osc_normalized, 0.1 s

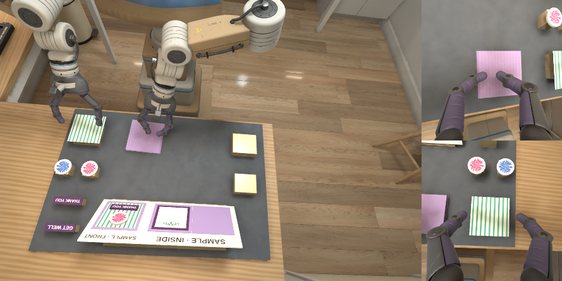R 466 -194 87, 50 0 -87, 0 -100 0, 92, tips 0 -54 146, 0 54 146. L 467 20 51, 41 -23 -88, -3 -97 24, 16, tips 0 16 146, 0 -16 146. Base. Camera 779 151 718, -40 7 -91, -4 99 10

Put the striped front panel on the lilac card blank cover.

[-0.001, 0.002, -0.004, 0.000, 0.000, 0.000, -0.45, 0.000, 0.000, 0.000, 0.000, 0.000, 0.000, 0.000, 0.000, 0.000, 0.000, 0.000, 0.000, 0.75, 0.000, 0.000, 0.000, 0.000, 0.000, 0.000, 0.000, 0.000, 0.000]
